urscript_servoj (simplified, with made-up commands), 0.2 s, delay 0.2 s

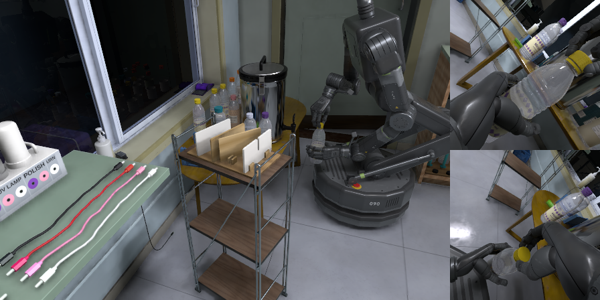R joints 11 9 -61 127 -12 -80 14, 268 73 547, 0 0 -100, 71 71 0, 22, tips 14 29 124, 23 66 125, 6 66 125, -10 43 56, -22 42 51. L joints -11 2 -29 62 24 62 65, 289 56 420, 75 -66 0, -66 -75 0, 75, tips 16 -2 125, 21 -92 126, 4 -93 125, -12 -92 121, -28 -94 107. Torso joints 97. Base. Camera 537 1562 1278, 13 -85 -51, -99 -11 -6
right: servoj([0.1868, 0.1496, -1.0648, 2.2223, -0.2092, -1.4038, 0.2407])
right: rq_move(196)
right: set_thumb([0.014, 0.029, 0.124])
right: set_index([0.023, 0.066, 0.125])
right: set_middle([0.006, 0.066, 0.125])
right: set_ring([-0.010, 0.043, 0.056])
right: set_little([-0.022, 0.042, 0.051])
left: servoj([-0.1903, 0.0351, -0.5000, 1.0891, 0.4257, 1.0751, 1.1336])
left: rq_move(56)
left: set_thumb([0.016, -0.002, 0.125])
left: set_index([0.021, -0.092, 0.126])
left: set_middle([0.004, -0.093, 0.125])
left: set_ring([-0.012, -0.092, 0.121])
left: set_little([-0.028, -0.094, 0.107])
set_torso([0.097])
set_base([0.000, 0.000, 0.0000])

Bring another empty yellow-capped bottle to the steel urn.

right: rq_move(235)
right: set_thumb([0.018, 0.060, 0.112])
right: set_index([0.021, 0.048, 0.119])
right: set_middle([0.005, 0.051, 0.119])
left: servoj([-0.1749, 0.0190, -0.5006, 1.0805, 0.4252, 1.0618, 1.1222])
left: rq_move(86)
left: set_thumb([0.016, -0.008, 0.125])
left: set_index([0.021, -0.089, 0.125])
left: set_middle([0.004, -0.090, 0.125])
left: set_ring([-0.012, -0.091, 0.121])
left: set_little([-0.028, -0.093, 0.108])
